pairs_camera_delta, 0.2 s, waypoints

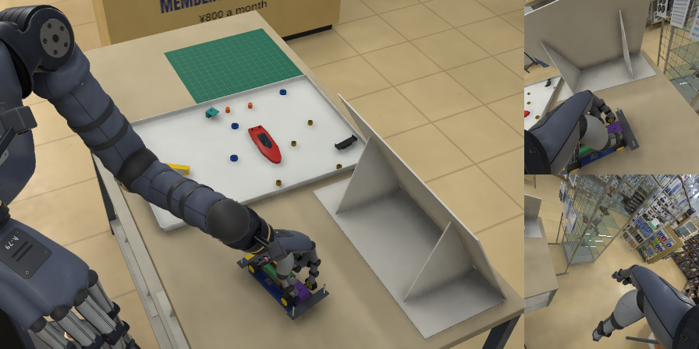R -190 148 623, 0 71 70, 91 30 -30, 96, tips 15 -12 123, 21 106 124, 4 106 125, -13 107 122, -28 104 102. L 75 202 1142, 20 85 48, -79 43 -44, 16, tips 15 -25 125, 15 -69 126, 6 -43 68, -10 -41 61, -21 -40 55. Base. Camera 1010, 0 -71 -70

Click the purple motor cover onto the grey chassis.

R: position x=+0 y=+0 z=+0 thumb thumb_x=+0 thumb_y=+0 thumb_z=+0 | L: position x=+0 y=+0 z=-1 rotation rx=+2.9 ry=-1.6 rz=+1.7 grip=-14 thumb thumb_x=+0 thumb_y=-9 thumb_z=-2 index index_x=+1 index_y=+9 index_z=-2 middle middle_x=+0 middle_y=-1 middle_z=+4 ring ring_x=+0 ring_y=+0 ring_z=+2 little little_x=+1 little_y=+0 little_z=+2 | base forward=+0 left=+0 turn_left=+0.0
